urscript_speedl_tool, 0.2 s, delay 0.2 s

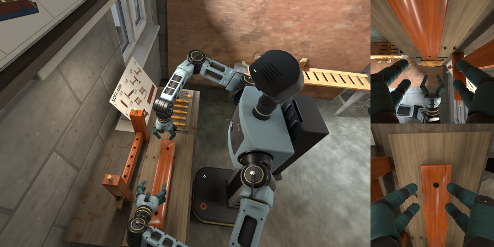R -65 797 523, 1 100 -2, 99 -1 -11, 44, tips 18 -30 131, 19 30 131, -19 30 131, -19 -30 131. L -99 802 246, 10 57 82, -99 0 12, 72, tips 19 44 131, 19 -44 131, -19 -44 131, -19 44 131. Base. Camera 1742, 4 80 60, 100 -5 0

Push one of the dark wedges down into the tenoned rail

speedl(in_tool([0.028, 0.000, 0.001, 0.00, -0.03, 0.00]), a=5) # right
rq_move(155) # right
set_thumb([0.000, 0.000, 0.000]) # right
set_index([0.000, 0.000, 0.000]) # right
set_middle([0.000, 0.000, 0.000]) # right
set_ring([0.000, 0.000, 0.000]) # right
speedl(in_tool([-0.021, 0.000, 0.019, 0.00, 0.03, 0.00]), a=5) # left
rq_move(90) # left
set_thumb([0.000, 0.000, 0.000]) # left
set_index([0.000, 0.000, 0.000]) # left
set_middle([0.000, 0.000, 0.000]) # left
set_ring([0.000, 0.000, 0.000]) # left
set_base([0.000, -0.025, 0.00])
